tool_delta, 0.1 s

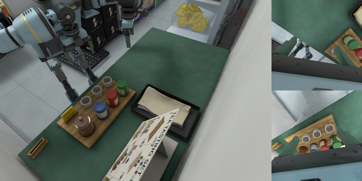R -291 508 631, 4 100 -5, 76 0 65, 110. L -51 505 760, 1 100 0, -13 0 -99, 110. Base. Camera 729, -3 78 62, 100 4 0

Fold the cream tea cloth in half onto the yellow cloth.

done
